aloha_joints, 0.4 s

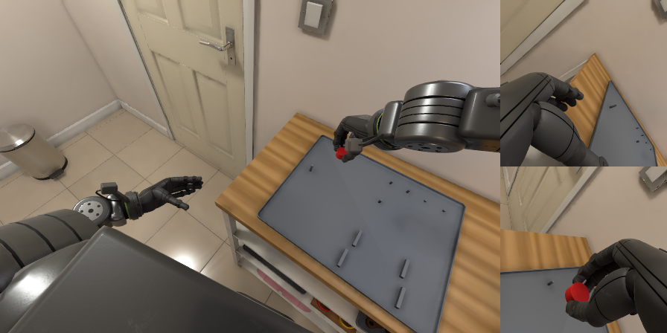R joints 120 32 -119 122 69 -49 71, 466 -23 236, 0 0 -100, 86 50 0, 16, tips 13 25 104, 19 54 105, 5 53 105, -9 36 47, -18 35 43. L joints -44 13 36 128 104 -58 30, 299 266 126, 29 -96 -3, -89 -28 36, 81, tips 13 10 103, 18 -89 104, 3 -90 105, -11 -90 102, -24 -88 86. Torso joints 780. Base. Camera 119 34 591, 54 24 -81, 41 -91 0
[-0.766, 0.231, 0.630, 2.235, 1.811, -1.012, 0.518, 1.00, 0.013, 0.010, 0.103, 0.018, -0.089, 0.104, 0.003, -0.090, 0.105, -0.011, -0.090, 0.102, -0.024, -0.088, 0.086, 2.103, 0.551, -2.074, 2.128, 1.200, -0.847, 1.243, 0.20, 0.013, 0.025, 0.104, 0.019, 0.054, 0.105, 0.005, 0.053, 0.105, -0.009, 0.036, 0.047, -0.018, 0.035, 0.043, 0.780, 0.000, 0.000, 0.000]

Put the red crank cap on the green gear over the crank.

[-0.766, 0.231, 0.630, 2.234, 1.811, -1.012, 0.518, 1.00, 0.013, 0.010, 0.103, 0.018, -0.089, 0.104, 0.003, -0.090, 0.105, -0.011, -0.090, 0.102, -0.024, -0.088, 0.086, 2.102, 0.551, -2.074, 2.128, 1.200, -0.846, 1.243, 0.01, 0.013, 0.039, 0.099, 0.018, 0.046, 0.102, 0.006, 0.048, 0.103, -0.009, 0.036, 0.047, -0.018, 0.034, 0.043, 0.780, -0.023, -0.106, -0.047]
